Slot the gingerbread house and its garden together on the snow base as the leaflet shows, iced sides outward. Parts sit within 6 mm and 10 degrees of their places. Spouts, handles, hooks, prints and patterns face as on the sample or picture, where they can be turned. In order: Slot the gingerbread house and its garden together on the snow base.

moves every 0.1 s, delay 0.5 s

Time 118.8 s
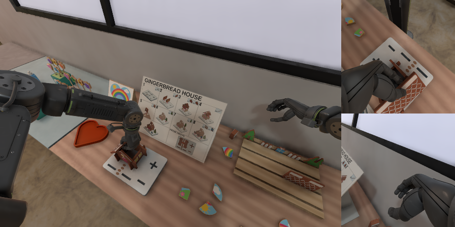C547 R596600342467588533505467594030t512518604i518560605m504560605r489561602l477562592e630559234 L449643335435572524447434553005t513472605i519454607m503455605r489458602l476459592e416551307

L501498498t500504499i499492499l500490500
L502497497r500494500l501493500
L503495496l500496500
L505492495
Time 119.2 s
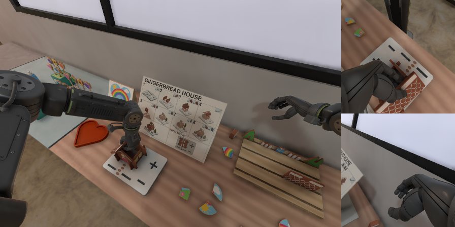C547 R596597342467588533505467594030t512518604i518560605m504560605r489561602l477562592e630559234 L449642335435572524447434553011t513475605i519450607m503452605r489454602l477455592e416551307

L506491495i500501500
L507491495
L505492496
R499499499 L504494496
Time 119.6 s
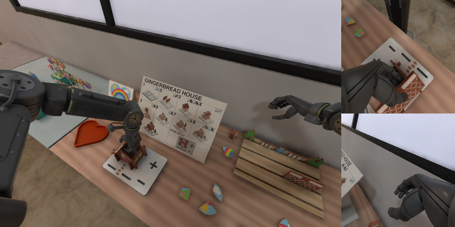C547 R596597342467588533505467594030t512518604i518560605m504560605r489561602l477562592e630559234 L449642335435572524447434553026t513480604i518441605m503442605r490442602l477441592e416551307

L502495497
L502494497500499500500
L502489497
L503484497500498499500
